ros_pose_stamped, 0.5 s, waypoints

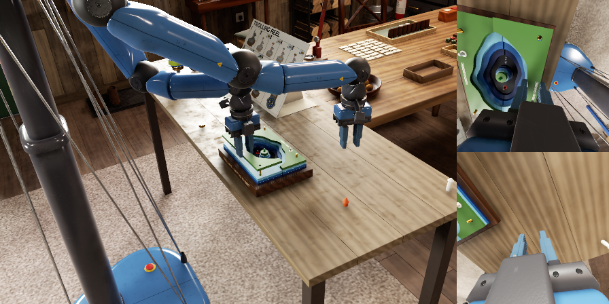R 678 -337 123, 0 0 -100, 95 -30 0, 29. L 413 -170 95, 0 0 -100, -100 0 0, 24. Base. Camera -68 -1200 830, 32 78 -54, 90 -43 -8
right_pose: {position: {x: 0.6781, y: -0.3372, z: 0.1229}, orientation: {x: -0.806, y: -0.592, z: 0.000, w: 0.003}}
right_gripper: {position: 0.0293}
left_pose: {position: {x: 0.4125, y: -0.1703, z: 0.0952}, orientation: {x: 0.706, y: -0.708, z: 0.000, w: 0.002}}
left_gripper: {position: 0.0243}
base: {forward: 0.0000, left: 0.0000, turn_left: 0.000}

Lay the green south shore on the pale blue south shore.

right_pose: {position: {x: 0.6781, y: -0.3369, z: 0.1230}, orientation: {x: -0.806, y: -0.592, z: 0.000, w: 0.003}}
left_pose: {position: {x: 0.4121, y: -0.1707, z: 0.0757}, orientation: {x: 0.703, y: -0.711, z: 0.000, w: 0.002}}
left_gripper: {position: 0.0000}
base: {forward: 0.0001, left: -0.0001, turn_left: 0.000}
